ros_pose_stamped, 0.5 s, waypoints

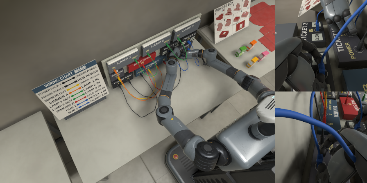R 742 -273 43, 85 5 -53, 9 97 23, 3, tips 16 35 107, 25 63 109, 6 45 64, -14 43 57. L 753 -142 151, 83 -9 -55, -4 97 -22, 4, tips 16 -32 107, 25 -60 109, 6 -45 63, -14 -43 57. Base. Camera 155 520 1279, 36 -23 -90, -54 -84 0
right_pose: {position: {x: 0.7415, y: -0.2728, z: 0.0429}, orientation: {x: 0.094, y: 0.870, z: 0.081, w: 0.478}}
right_gripper: {position: 0.0026}
right_thumb: {thumb_x: 0.0161, thumb_y: 0.0348, thumb_z: 0.1072}
right_index: {index_x: 0.0254, index_y: 0.0629, index_z: 0.1086}
right_middle: {middle_x: 0.0056, middle_y: 0.0450, middle_z: 0.0636}
right_ring: {ring_x: -0.0136, ring_y: 0.0429, ring_z: 0.0567}
left_pose: {position: {x: 0.7529, y: -0.1416, z: 0.1509}, orientation: {x: -0.071, y: 0.877, z: -0.087, w: 0.468}}
left_gripper: {position: 0.0040}
left_thumb: {thumb_x: 0.0160, thumb_y: -0.0320, thumb_z: 0.1075}
left_index: {index_x: 0.0251, index_y: -0.0599, index_z: 0.1095}
left_middle: {middle_x: 0.0056, middle_y: -0.0451, middle_z: 0.0632}
left_ring: {ring_x: -0.0136, ring_y: -0.0428, ring_z: 0.0567}
base: {forward: 0.0000, left: 0.0000, turn_left: 0.000}

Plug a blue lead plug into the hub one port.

right_pose: {position: {x: 0.7502, y: -0.2723, z: 0.0418}, orientation: {x: 0.095, y: 0.870, z: 0.080, w: 0.477}}
right_gripper: {position: 0.0000}
right_thumb: {thumb_x: 0.0216, thumb_y: 0.0571, thumb_z: 0.0942}
right_index: {index_x: 0.0235, index_y: 0.0421, index_z: 0.0950}
right_ring: {ring_x: -0.0135, ring_y: 0.0430, ring_z: 0.0567}
left_pose: {position: {x: 0.7552, y: -0.1401, z: 0.1502}, orientation: {x: -0.074, y: 0.877, z: -0.085, w: 0.466}}
left_gripper: {position: 0.0000}
left_thumb: {thumb_x: 0.0208, thumb_y: -0.0564, thumb_z: 0.0943}
left_index: {index_x: 0.0231, index_y: -0.0367, index_z: 0.0938}
left_middle: {middle_x: 0.0056, middle_y: -0.0451, middle_z: 0.0633}
left_ring: {ring_x: -0.0136, ring_y: -0.0428, ring_z: 0.0568}
